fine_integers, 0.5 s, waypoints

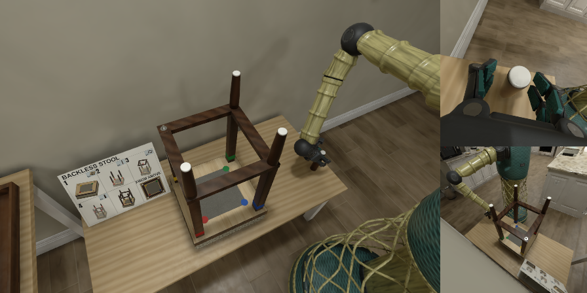R 197 -568 114, -64 -30 -71, -43 90 0, 73. Base. Camera 688 198 1181, 4 -59 -80, -100 -8 1
19671,-56785,11386,5197,-23066,2135,7278,0,0,0

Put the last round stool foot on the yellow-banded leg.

19690,-56779,11384,5185,-23092,2158,3277,21,1,3
